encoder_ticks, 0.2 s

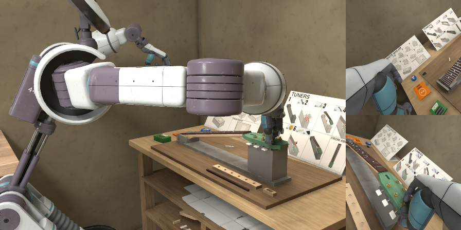R joints 127 65 -107 111 82 -41 13, 728 -249 168, 5 3 -100, 79 61 6, 3, tips 25 41 133, 27 76 135, 9 54 91. L joints 114 97 -66 121 85 -72 26, 561 517 351, 1 0 -100, -100 0 -1, 42, tips 22 -16 147, 21 -101 148, 9 -55 93. Torso joints 427. Base. Camera -19 -1274 566, 33 92 -23, 94 -35 -4
3495,2784,834,3312,2980,1580,2190,3,25,41,133,27,76,135,9,54,91,3343,3153,1292,3427,3013,1226,2345,42,22,-16,147,21,-101,148,9,-55,93,427,0,0,2048

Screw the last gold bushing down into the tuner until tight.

3465,2774,871,3251,3194,1567,1876,1,24,44,133,27,73,135,9,54,92,3343,3153,1292,3427,3013,1226,2344,42,21,-16,147,21,-101,148,9,-55,92,426,0,0,2048
